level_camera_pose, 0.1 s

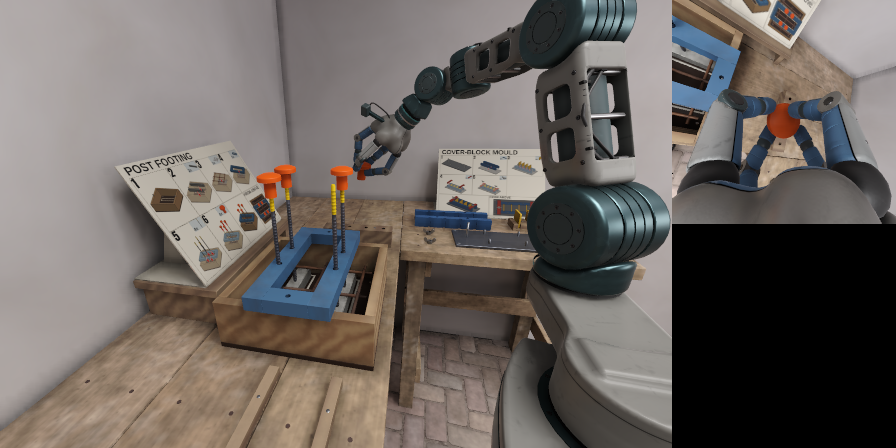R 70 161 833, -57 72 40, 56 -1 83, 40, tips 0 -27 156, 20 0 154, 0 31 157, -24 0 156. Base. Camera 470, -1 37 93, 100 3 0
R517540458443572540556499583040t500500500i500500500m500500500r500500500 B500500500

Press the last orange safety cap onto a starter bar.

R518528452448572546566500575025t500523488i476500486m500462478r528500483
